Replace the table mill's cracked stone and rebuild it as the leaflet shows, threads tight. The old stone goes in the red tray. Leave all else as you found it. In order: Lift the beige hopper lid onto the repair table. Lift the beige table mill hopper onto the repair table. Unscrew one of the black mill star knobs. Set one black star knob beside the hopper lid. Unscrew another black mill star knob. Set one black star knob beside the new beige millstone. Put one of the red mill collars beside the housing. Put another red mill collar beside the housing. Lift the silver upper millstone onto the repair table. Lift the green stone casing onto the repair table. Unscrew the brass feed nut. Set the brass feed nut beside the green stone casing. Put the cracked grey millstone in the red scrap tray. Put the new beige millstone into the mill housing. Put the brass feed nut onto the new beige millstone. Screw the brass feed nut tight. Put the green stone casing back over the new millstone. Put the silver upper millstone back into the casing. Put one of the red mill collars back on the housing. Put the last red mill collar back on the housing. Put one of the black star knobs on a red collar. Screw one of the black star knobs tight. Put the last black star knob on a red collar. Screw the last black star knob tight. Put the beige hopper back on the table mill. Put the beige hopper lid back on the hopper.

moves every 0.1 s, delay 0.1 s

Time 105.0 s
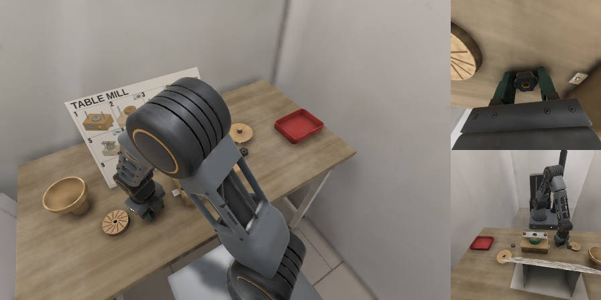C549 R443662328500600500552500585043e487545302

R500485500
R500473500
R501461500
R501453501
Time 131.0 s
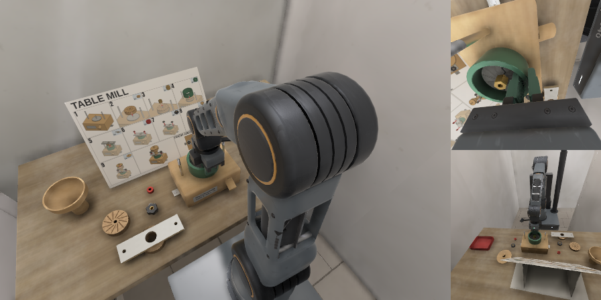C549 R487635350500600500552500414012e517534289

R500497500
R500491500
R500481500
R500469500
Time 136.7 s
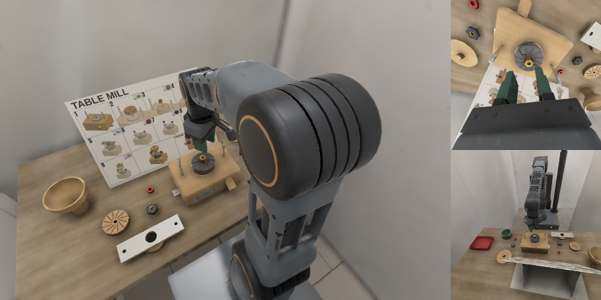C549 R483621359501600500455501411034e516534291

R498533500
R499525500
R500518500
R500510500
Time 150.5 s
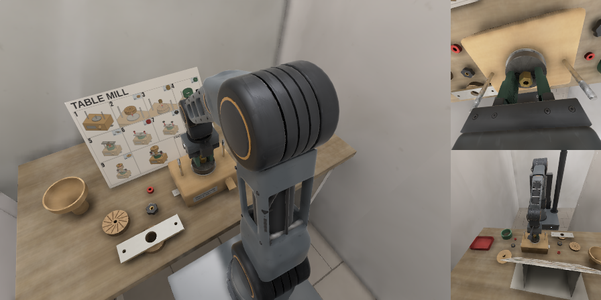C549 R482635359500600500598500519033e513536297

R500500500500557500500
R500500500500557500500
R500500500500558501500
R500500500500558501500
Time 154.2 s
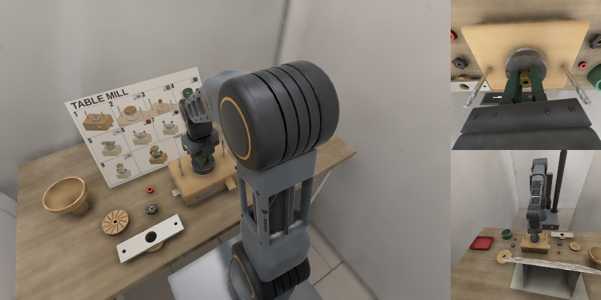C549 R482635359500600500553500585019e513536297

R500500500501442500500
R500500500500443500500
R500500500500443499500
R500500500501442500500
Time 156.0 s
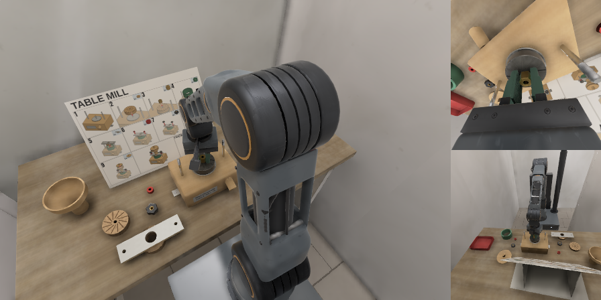C549 R482635359500600500401500486019e513536297

hold
hold
hold
R500500501500504500500
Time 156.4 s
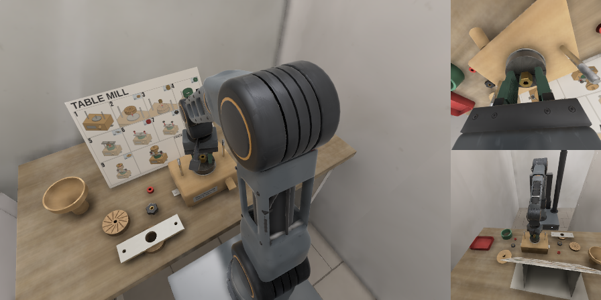C549 R482635359500600500401500487033e513536297

R500500501500524500500
R500500500500546500500
R500500500500556500500
R500500500500557500500
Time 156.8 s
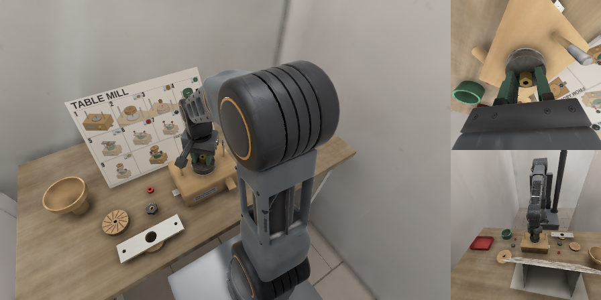C549 R482635359500600500410500543033e513536297

R500500500500557500500
R500500500500558500500
R500500500500557501500
R500500500500557501500
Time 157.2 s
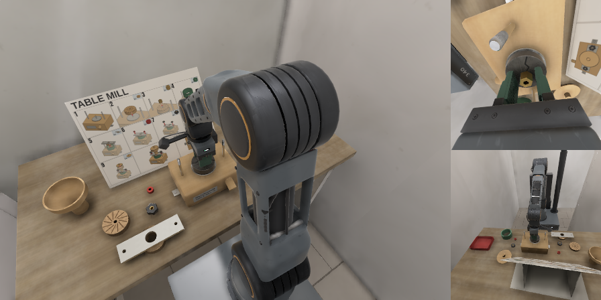C549 R482635359500600500475500597033e513536297

R500500500500557500500
R500500500500557500500
R500500500500557500500
R500500500500558500500
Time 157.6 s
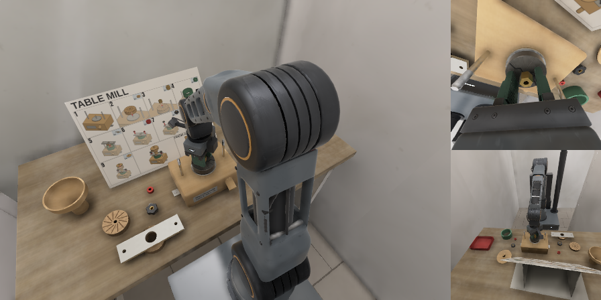C549 R482635359500600500558500582033e513536297

R500500500500557500500
R500500500500557501500
R500500500500558501500
R500500500500558500500
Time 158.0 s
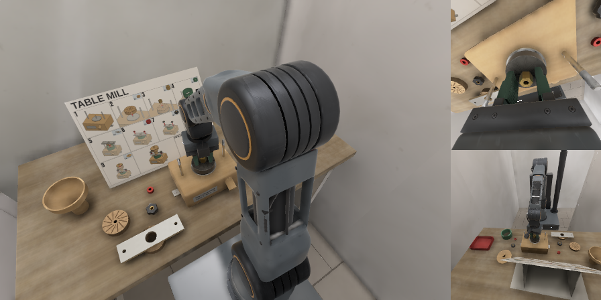C549 R482635359500600500600500497033e513536297

R500500500500557500500
R500500500500557501500
R500500500500558501500
R500500500500558500500
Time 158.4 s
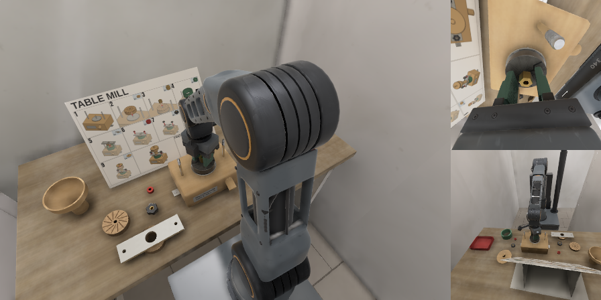C549 R482635359500600500562500422033e513536297

R500500500500557500500
R500500500500557500500
R500500500500557501500
R500500500500553501500
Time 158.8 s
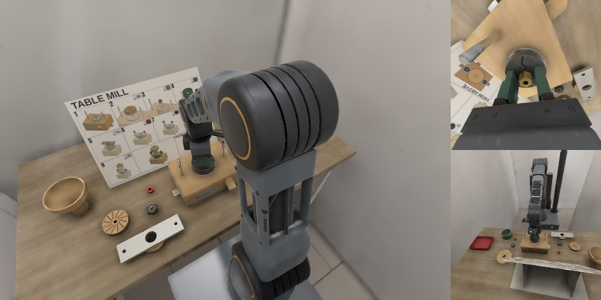C549 R482635359500600500491500400033e513536297

R500500500500533500500
hold
R500500500500502500500
R500499500500500500500
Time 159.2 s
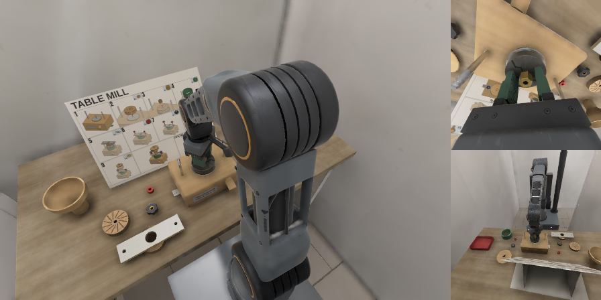C549 R482635359500600500462500408033e513536297

hold
R500500500500500500467
hold
hold
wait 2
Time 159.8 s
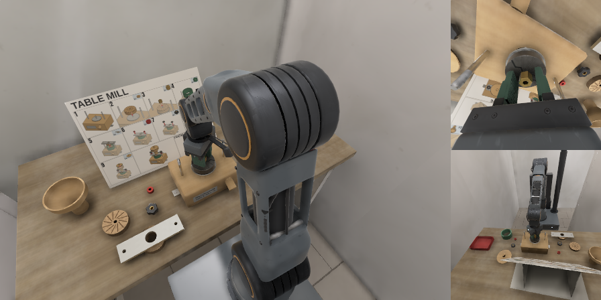C549 R482635359500600500462500408030e513536297

hold
hold
hold
R500500500500496500500
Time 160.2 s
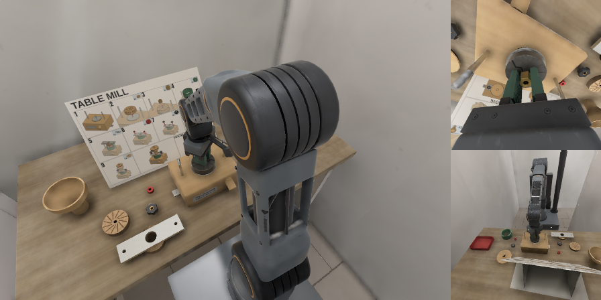C549 R482635359500600500462500407019e513536297

R500500500500475500500
R500500500500454500500
R500500500500445500500
R500500500500443500500
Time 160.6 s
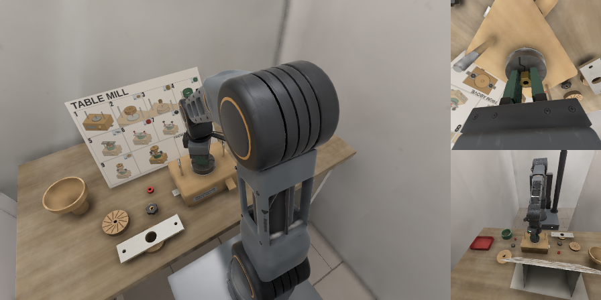C549 R482635359500600500519500402019e513536297

R500500500500443499500
R500500500500442499500
R500500500500443500500
R500500500500443500500
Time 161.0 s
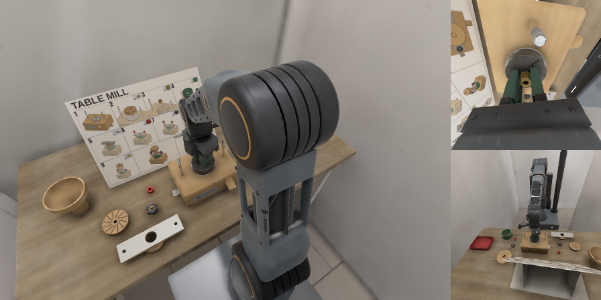C549 R482635359500600500592500460019e513536297

R500500500501443499500
R500500500501442500500
R500500500500442500500
R500500500500442499500
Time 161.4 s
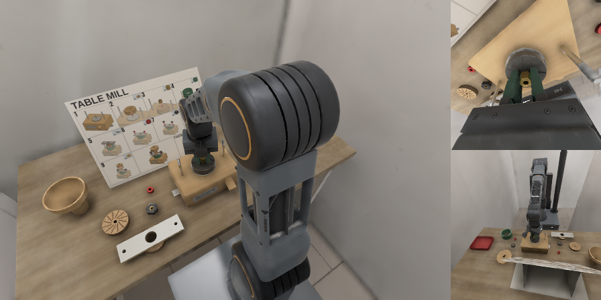C549 R482635359500600500589500545019e513536297

R500500500500443500500
R500500500500443500500
R500500500501443499500
R500500500501442500500
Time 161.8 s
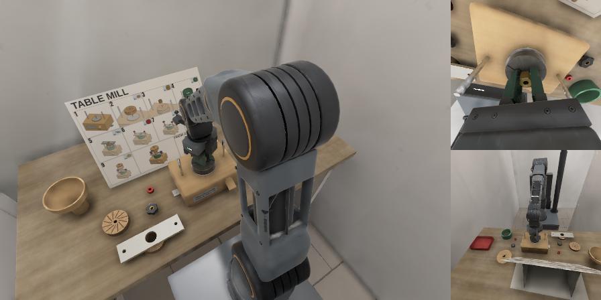C549 R482635359500600500534500594019e513536297

R500500500500442500500
R500500500500443499500
R500500500501443500500
R500500500501443500500
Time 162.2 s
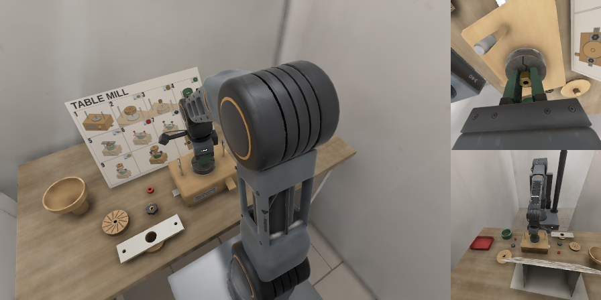C549 R482635359500600500449500586019e513536297

R500500500501443500500
R500500500501443500500
R500500500501442500500
R500500500501446500500
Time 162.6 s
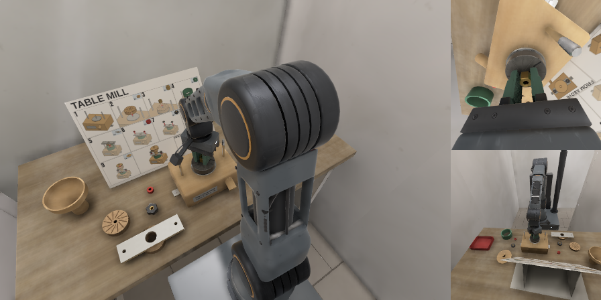C549 R482635359500600499401500516019e513536297

R500500500501467500500
R500500500501489500500
hold
hold
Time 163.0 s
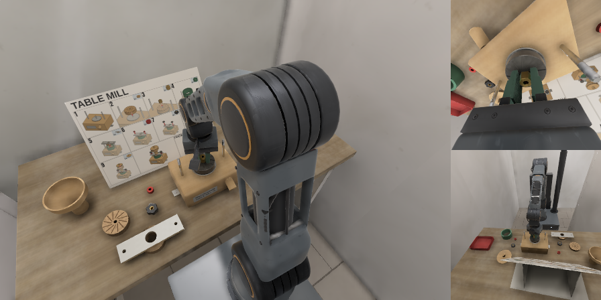C549 R482635359500600500401500487019e513536297

R500500500501500500514
hold
hold
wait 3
R500500500500500500500
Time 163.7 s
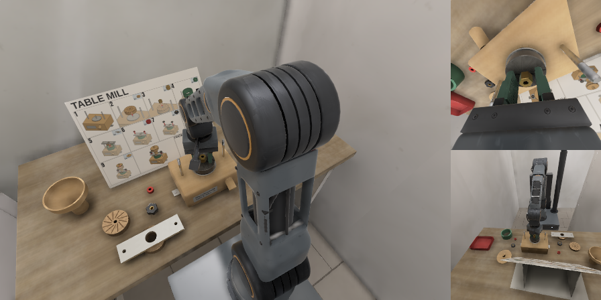C549 R482635359500600500401500487033e513536297

hold
R500500500500513500500
R500500500500536500500
R500500500500552500500
R500500500500557500500
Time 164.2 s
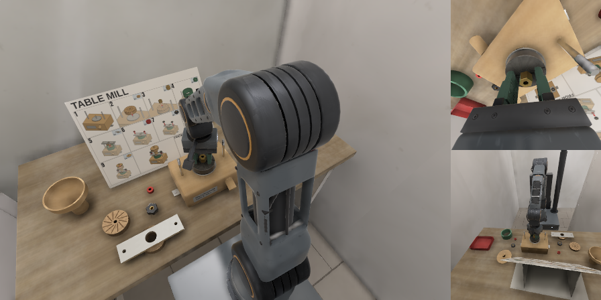C549 R482635359500600500402500522033e513536297

R500500500500557500500
R500500500500557501500
R500500500500557501500
R500500500500558500500
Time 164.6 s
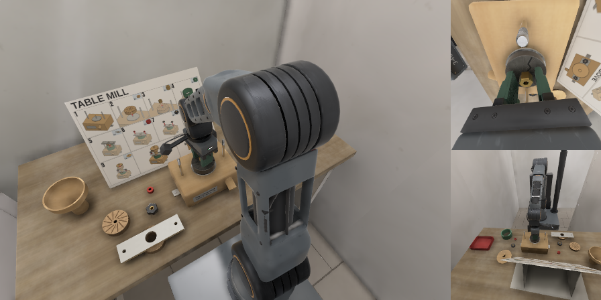C549 R482635359500600500454500589033e513536297

R500500500500558500500
R500500500500557500500
R500500500500557501500
R500500500500557501500
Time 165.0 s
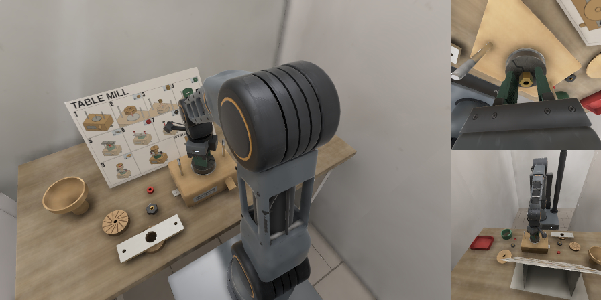C549 R482635359500600500539500592033e513536297

R500500500500558500500
R500500500499557500500
R500500500500557501500
R500500500500558500500
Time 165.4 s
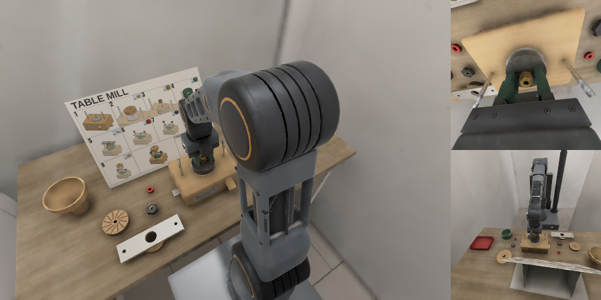C549 R482635359500600500598500519033e513536297

R500499500500558500500
R500500500500557501500
R500500500500557501500
R500500500500557500500
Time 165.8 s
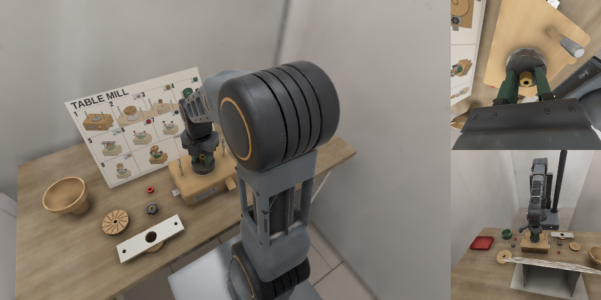C549 R482635359500600500584500446033e513536297

R500500500500558500500
R500500500500557500500
R500500500500557500500
R500500500500557501500
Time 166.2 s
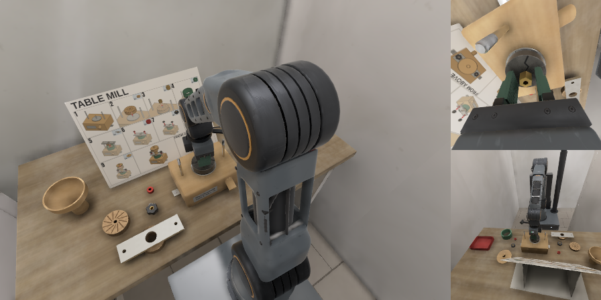C549 R482635359500600500513500401033e513536297

R500500500500545501500
R500500500500521500500
R500500500
R500500500500500500500
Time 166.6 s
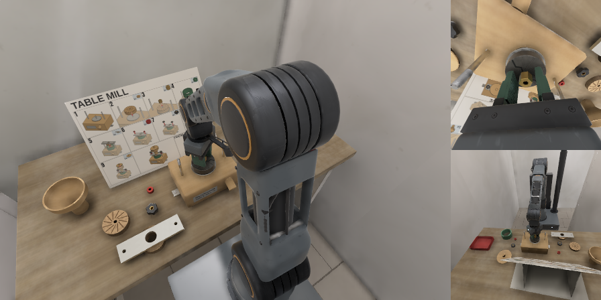C549 R482635359500600500462500407033e513536297

hold
R500500500500500500467
hold
hold
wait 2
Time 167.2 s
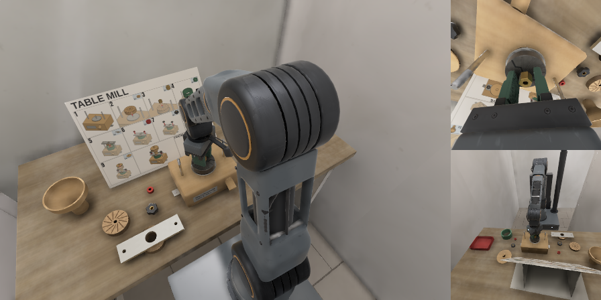C549 R482635359500600500462500407021e513536297

hold
R500499500500487500500
R500499500500464500500
R500499500500448500500
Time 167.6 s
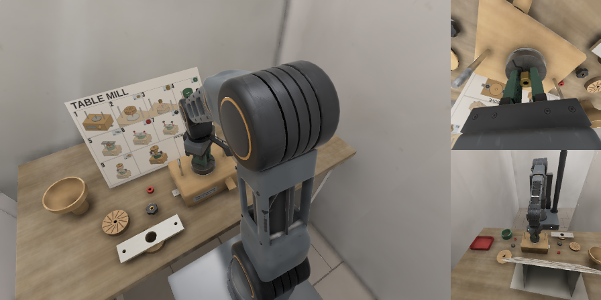C549 R482635359500600500487500401019e513536297

R500499500500443499500
R500499500500443499500
R500499500500443500500
R500499500500442500500
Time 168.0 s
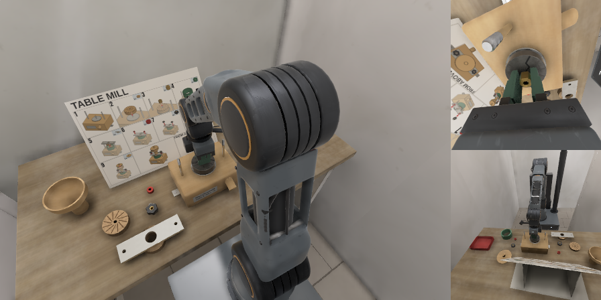C549 R482635359500600500558500419019e513536297

R500499500501443499500
R500499500501443500500
R500499500500443500500
R500499500500442499500
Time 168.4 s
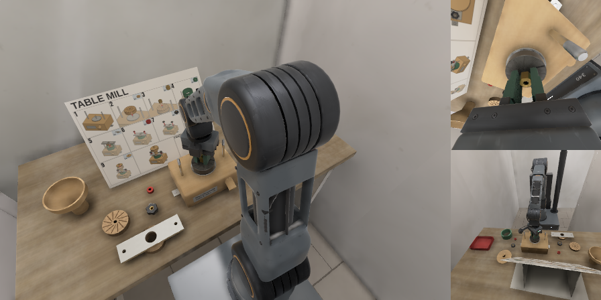C549 R482635359500600500600500492019e513536297

R500499500501442500500
R500499500500443500500
R500499500500443499500
R500499500501443500500
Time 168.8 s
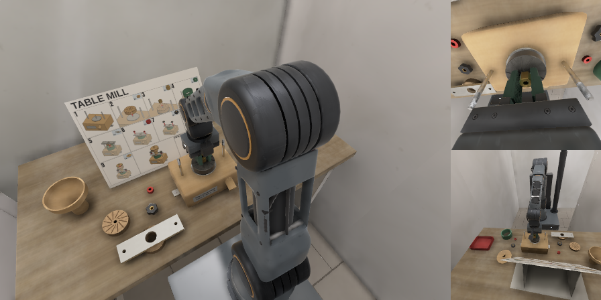C549 R482635359500600500570500571019e513536297

R500499500501443500500
R500499500500442499500
R500499500500442500500
R500499500501443500500
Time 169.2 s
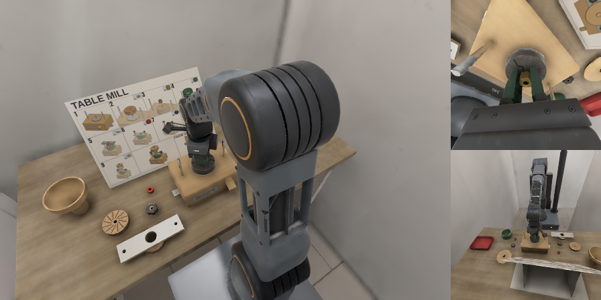C549 R482634359500600499479500598019e513536297

R500499500501443500500
R500499500501442500500
R500499500501442499500
R500499500500443499500
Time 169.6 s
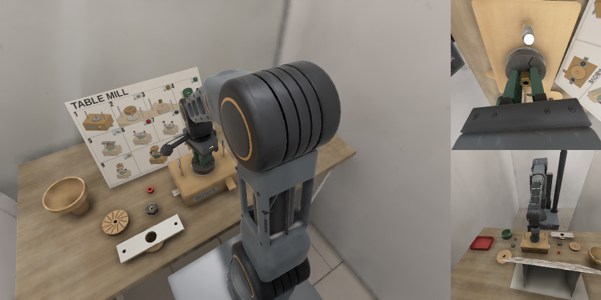C549 R482634359500600500417500556019e513535297

R500498500499443500500
R500499500500456500500
R500499500500479500500
R500500500500495500500
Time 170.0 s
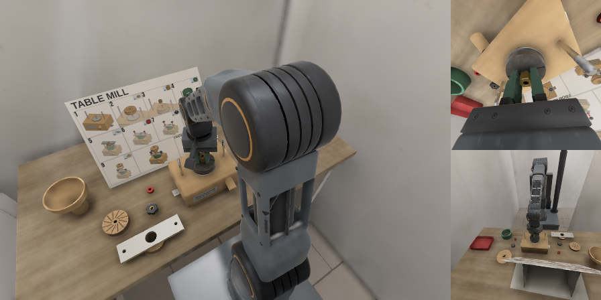C549 R482634359500600500401500488019e513535297

R500500500
R500500500500500500500
R500496500
R500489500
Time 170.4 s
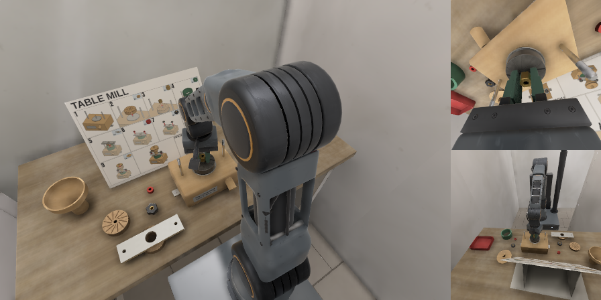C549 R482633359500600500401500487019e513535296

R505482499500503500500
R512480498500508500500
R518486498500518500500
R522497498500532500500
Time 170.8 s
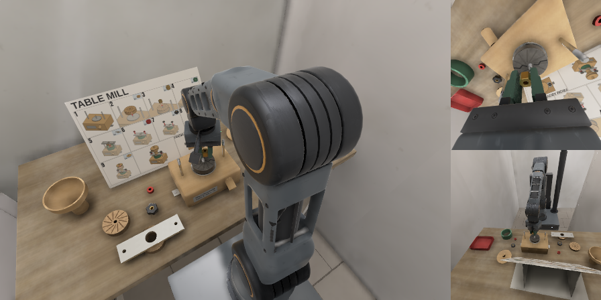C549 R486626358500600500400500501019e516534291

R523506497500542500500
R523510497500545500500
R523510497500547500500
R523510497500548500500
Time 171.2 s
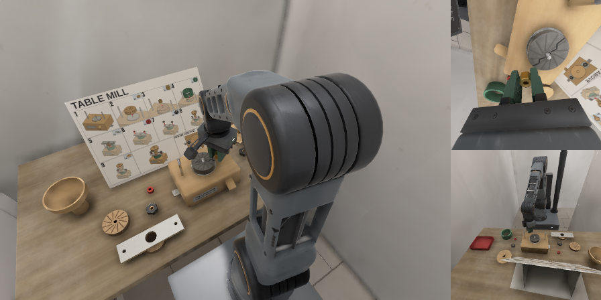C549 R496629357499600500423499563019e518534289

R523511497500549500500
R523511498499550500500
R522510498499551500500
R522510497500551499500
